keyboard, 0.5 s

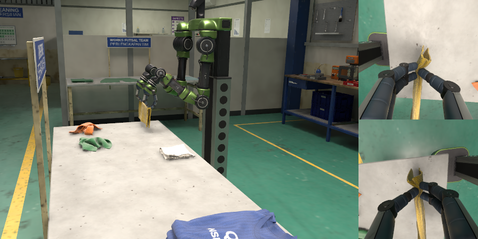R -267 464 2511, 1 100 0, 95 -1 31, 0, tips 0 -7 144, 12 10 146, -12 9 146. L -191 464 2289, 0 100 1, -95 1 -31, 0, tips 0 8 144, 12 -9 146, -12 -8 146. Base. Camera 1441, 0 23 97, 100 -1 0

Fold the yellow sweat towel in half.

R> d20 f1 w10 i1 l3 L> d21 f1 w10 i1 l3
